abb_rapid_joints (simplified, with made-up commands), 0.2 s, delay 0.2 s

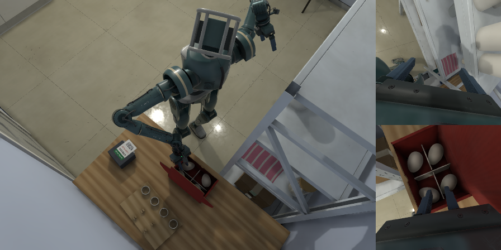R joints 67 93 -100 133 39 -50 56, 359 -372 123, 48 -4 -88, 5 -100 7, 30. L joints 56 133 25 135 146 -100 117, 156 283 536, 51 19 -84, 84 -31 44, 110. Torso joints 504. Base. Camera 624 -672 1671, -27 28 -92, 59 81 7
T_ROB_R: MoveAbsJ [67.2,93.0,-99.6,132.6,39.0,-49.8,56.3], v10, fine, tool0;
T_ROB_R: g_MoveTo 30.5;
T_ROB_L: MoveAbsJ [55.9,132.5,24.5,134.7,146.4,-100.1,116.9], v10, fine, tool0;
T_ROB_L: g_MoveTo 110.0;
Set_torso [504.0];
Set_base [0.0,0.0,0.0];

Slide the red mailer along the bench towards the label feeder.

T_ROB_R: MoveAbsJ [68.5,100.8,-101.0,129.4,56.0,-34.6,29.1], v200, fine, tool0;
T_ROB_L: MoveAbsJ [55.8,132.6,24.5,134.6,146.3,-100.1,116.8], v10, fine, tool0;
Set_base [0.1,-0.2,0.0];
